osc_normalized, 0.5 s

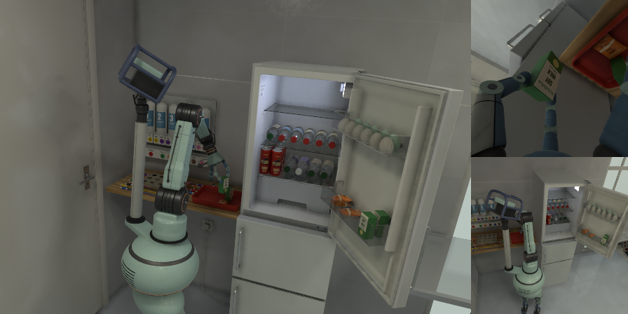R 413 145 223, 20 -45 -87, 87 50 -6, 98, tips 0 -42 147, 97 56 127, -13 11 149. Base. Camera -772 -1161 925, 66 68 -31, 73 -68 7

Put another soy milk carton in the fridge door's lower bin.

[-0.488, -0.171, -0.006, 0.008, 0.000, 0.008, -0.17, 0.000, 0.000, 0.000, 0.000, 0.000, 0.000, 0.000, 0.000, 0.000, 0.000, 0.000, 0.000]
